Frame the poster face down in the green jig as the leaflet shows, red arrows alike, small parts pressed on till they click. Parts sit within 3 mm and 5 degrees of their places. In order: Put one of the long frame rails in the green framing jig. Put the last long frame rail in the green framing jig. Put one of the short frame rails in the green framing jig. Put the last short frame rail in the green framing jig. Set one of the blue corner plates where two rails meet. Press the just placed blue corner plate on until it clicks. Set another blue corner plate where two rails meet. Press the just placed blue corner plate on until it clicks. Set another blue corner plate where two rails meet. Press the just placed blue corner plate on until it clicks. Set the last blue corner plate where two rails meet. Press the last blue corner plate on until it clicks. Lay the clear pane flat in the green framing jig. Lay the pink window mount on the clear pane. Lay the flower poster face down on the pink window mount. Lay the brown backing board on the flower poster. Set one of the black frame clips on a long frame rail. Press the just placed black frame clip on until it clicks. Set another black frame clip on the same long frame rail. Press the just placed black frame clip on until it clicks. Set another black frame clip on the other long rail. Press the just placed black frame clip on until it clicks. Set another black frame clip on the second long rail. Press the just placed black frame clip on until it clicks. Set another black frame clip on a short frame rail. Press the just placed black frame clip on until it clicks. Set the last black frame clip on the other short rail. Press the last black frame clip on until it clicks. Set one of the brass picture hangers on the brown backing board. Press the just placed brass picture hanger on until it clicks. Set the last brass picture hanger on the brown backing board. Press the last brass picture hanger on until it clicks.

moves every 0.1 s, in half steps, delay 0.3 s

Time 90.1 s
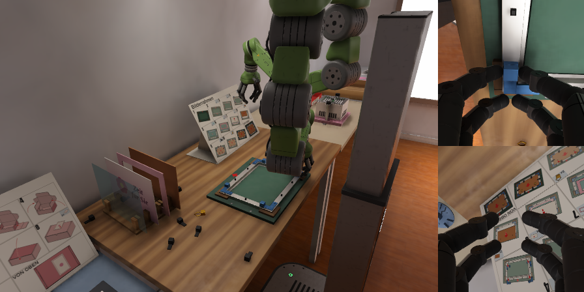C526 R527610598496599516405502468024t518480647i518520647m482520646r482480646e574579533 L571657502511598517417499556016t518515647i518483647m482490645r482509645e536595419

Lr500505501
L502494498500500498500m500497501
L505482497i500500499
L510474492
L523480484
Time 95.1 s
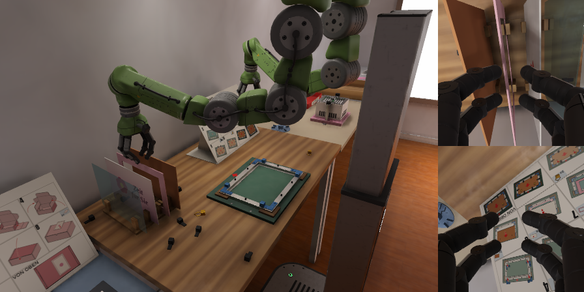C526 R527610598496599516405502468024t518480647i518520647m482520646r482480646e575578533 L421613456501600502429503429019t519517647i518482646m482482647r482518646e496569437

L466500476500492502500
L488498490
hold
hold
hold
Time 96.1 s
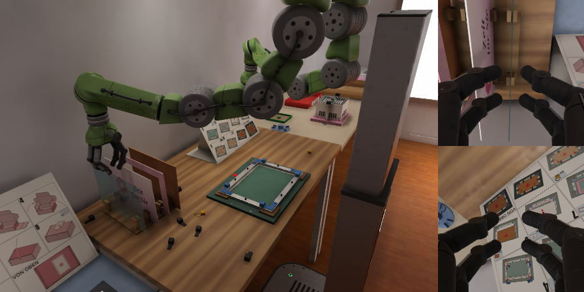C526 R527610598496599516405502468024t518480647i518520647m482520646r482480646e575578533 L404614445501600501438502421019t519517647i518482646m482482647r482518646e479563434

L504524499t500495500i500504500m500505500r500495500
L504516499t500495500m500505500
L502508498t500495500i500504500m500505500r500495500
L502502500t500495500i500504500m500505500r500495500
Lt500495500i500504500m500505500r500495500
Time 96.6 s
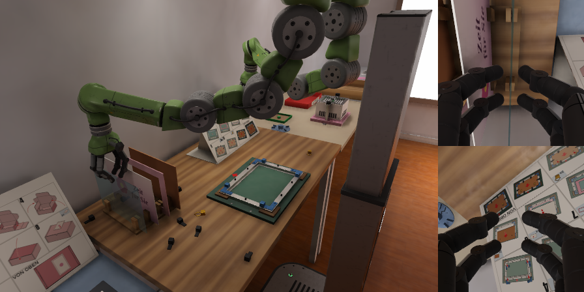C526 R527610597496599516405502468024t518480647i518520647m482520646r482480646e575578533 L404622445501600501438501421014t519514647i518484646m482485647r482515647e480566434

Lt500495500i500504500m500505500r500495500
Lt500495500i500504500m500505500r500495500
Lt500499500i500504500m500501500r500495500
Li500504500
Lt500495498i500504498m500507497r500495498
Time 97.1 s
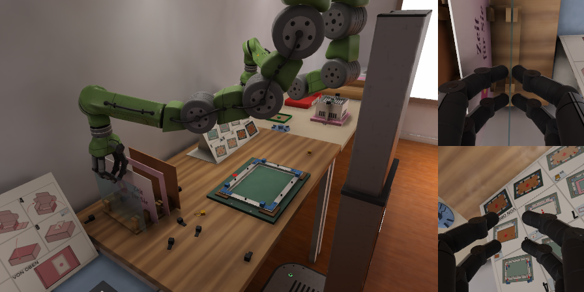C526 R527610597496599516405502468024t518480647i518520647m482520646r482480646e575578533 L404623445501600501438501421001t519507647i518490646m482491647r482508647e480567434

L502498498t500488494i500513493m500517492r500486492
L502490498t500482491i500521488m500525487r500478487
L502476498t500482490i500523487m500527485r500476486
L502460500r500477487
L504448499
L506440489500498500500
L507446473500494500500m500526486
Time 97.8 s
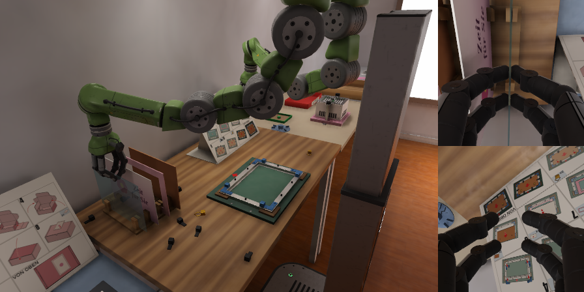C526 R527610597496599516405502468024t518480647i518520647m482520646r482480646e575578533 L404621445501600501438501422000t519505646i518492646m482493647r482505646e480566434

L510462445500488500500
L517480418500482498500
L520496400500480498500
L520508398498480500500
L516512420498484500500
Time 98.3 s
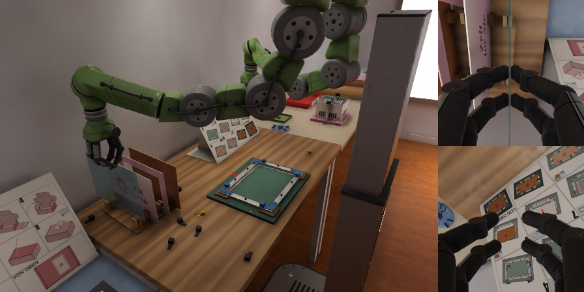C526 R527610598496599516405502468024t518480647i518520647m482520646r482480646e575578533 L405608438500600501442501419000t519504646i518492646m482493647r482505646e481562431

L511508451500488500500
L506504479
L503498494
L504496501498500500500
hold
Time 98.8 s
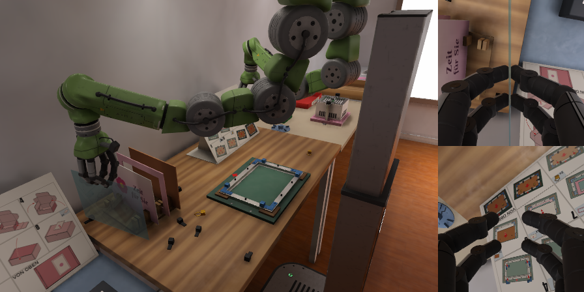C526 R527610597496599516405502468024t518480647i518520647m482520646r482480646e575578533 L409610416501600502456502410000t519504646i518492646m482493647r482505646e484564421

hold
Lt500484492
hold
hold
L504496503
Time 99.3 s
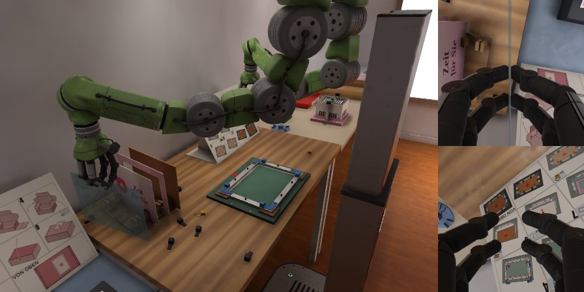C526 R527610598496599516405502468024t518480647i518520647m482520646r482480646e575578533 L409610415501600501456501410000t519504646i518492646m482493647r482505646e484564421

hold
hold
hold
B496498500
B485494500
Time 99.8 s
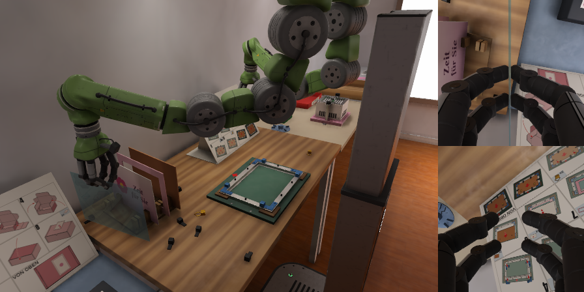C526 R527610597496599516405502468024t518480647i518520647m482520646r482480646e574578533 L409610415501600501456501410000t519504646i518492646m482493647r482505646e484564421

B470488500
B460484500
B458483501
B466487501
B480492500
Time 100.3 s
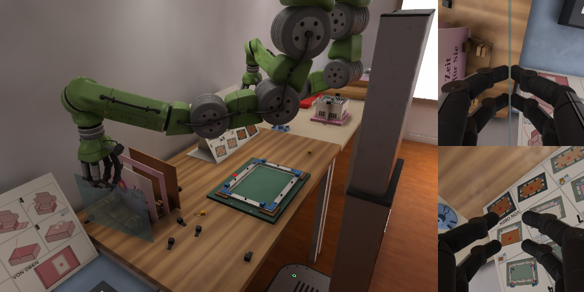C526 R531611596497599516405502468024t518480647i518520647m482520646r482480646e581578531 L414611414502600501456501410000t519504646i518492646m482493647r482505646e491564420

hold
hold
hold
hold
hold
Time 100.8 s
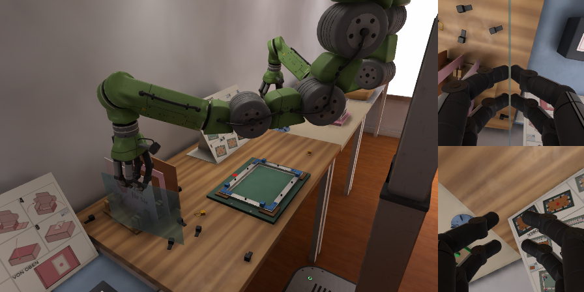C526 R552609591495599516405500468024t518480647i518520647m482520646r482480646e597578528 L435608409499600501456501410000t519504646i518492646m482493647r482505646e506564416

hold
hold
hold
hold
hold
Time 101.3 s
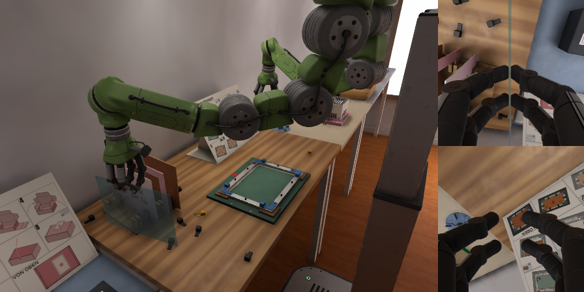C526 R548610592496599516405502467024t518480647i518520647m482520646r482480646e596578527 L431610410501600501456501410000t519504646i518492646m482493647r482505646e506564416

L510494492500512500500
L532482477500528500500
L553470463500550500500r500476486
R511496498 L567464457500570498500
L565464467503580496500
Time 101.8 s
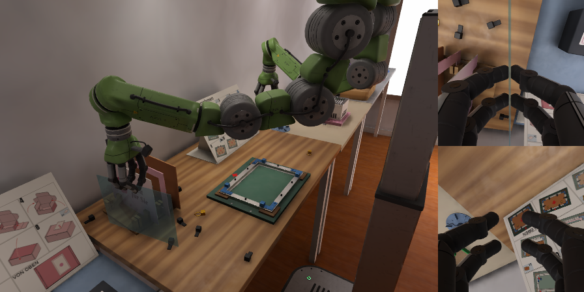C526 R547610593497599516405502467024t518480647i518520647m482520646r482480646e596578528 L431610410501600501453501412000t519504646i518492646m482493647r482505646e507564416

L556470483505584497500
L547480512507582497500
L541490546507576495500
R502500500 L541496576507562497500
Re500498500 L546500595508548499500e535516531
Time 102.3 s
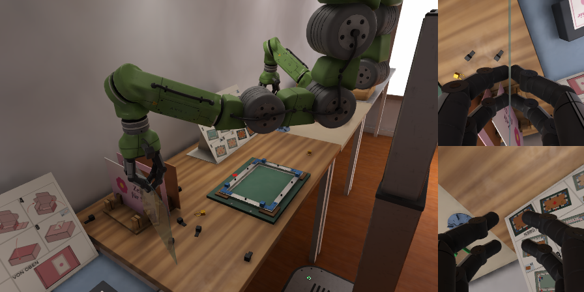C526 R549609592496599516405502468024t518480647i518520647m482520646r482480646e596578528 L447602401502600502410503457000t519504646i518492646m482493647r482505646e518558413

Re500496500 L553502605506534499500e537528531
Re500496500 L555502605504526501500e539526531
L555504605502520500500
L556506607502516500500
L557506605502514500500
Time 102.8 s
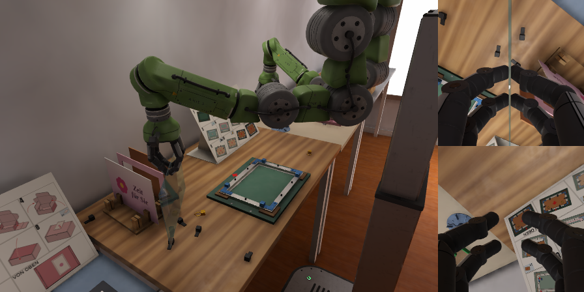C526 R548610592496599516405502468024t518480647i518520647m482520646r482480646e596578528 L458601422505600505401505509000t519504646i518492646m482493647r482505646e529559420

L559504604502514500500
L561504604502512500500
L561506602502512500500
L563506601500510500500
L568506599500510500500
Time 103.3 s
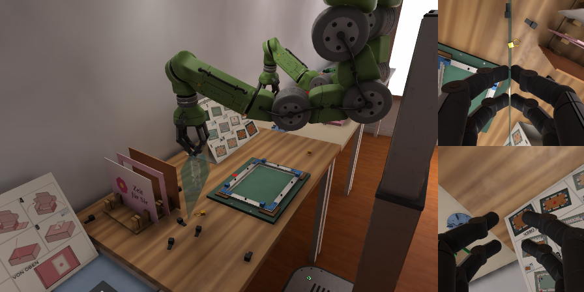C526 R548610592496599516405502467024t518480647i518520647m482520646r482480646e596578528 L473602451505600505404503526000t519504646i518492646m482493647r482505646e540564427

L573506592502510500500
L581508583502508498500
L592508563500506498500
L605510539500506498500
L612510510500508498500
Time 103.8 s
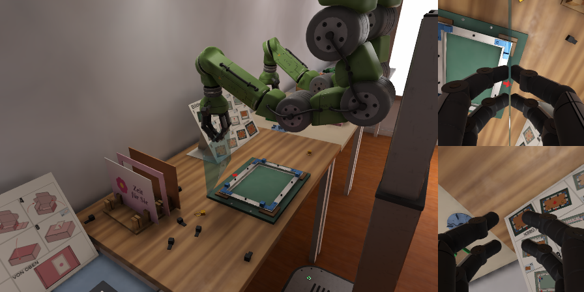C526 R548610592496599516405502467024t518480647i518520647m482520646r482480646e596578528 L490604478504600504407502537000t519504646i518492646m482493647r482505646e546568432

L616512490500512498500
L616512476500514498500
L615512470500516498500
L605514470500516498500e532504435
L588518471501514496500
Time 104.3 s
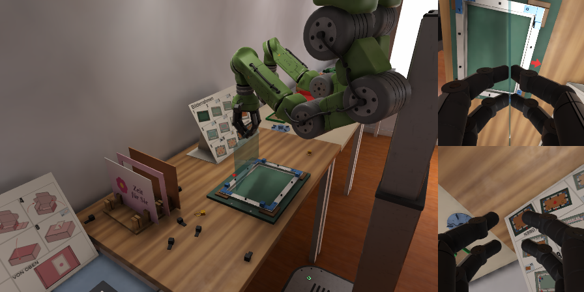C526 R549610593496599516405502467024t518480647i518520647m482520646r482480646e596578528 L519607487505600503411503545000t519504646i518492646m482493647r482505646e557572426

L561516478501508496500
L535514486500504498500
L515508495
hold
hold
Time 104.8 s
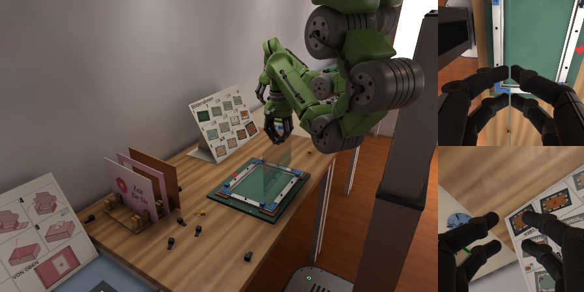C526 R549610592496599516405502467024t518480647i518520647m482520646r482480646e596578528 L544611480506600503417503556000t519504646i518492646m482493647r482505646e564575410

hold
hold
L503500496
hold
L501500496
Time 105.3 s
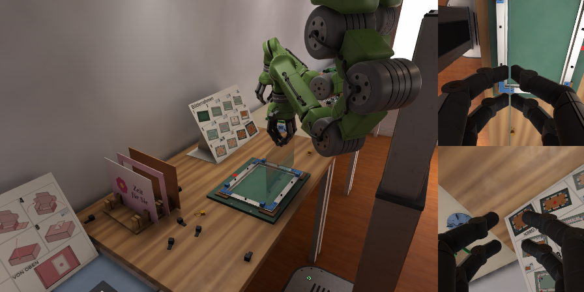C526 R548610592496599516405502467024t518480647i518520647m482520646r482480646e596578528 L545612480506600503418503557000t519504646i518492646m482493647r482505646e565576409

hold
hold
hold
L500518502497504495500
L497534506493506493500
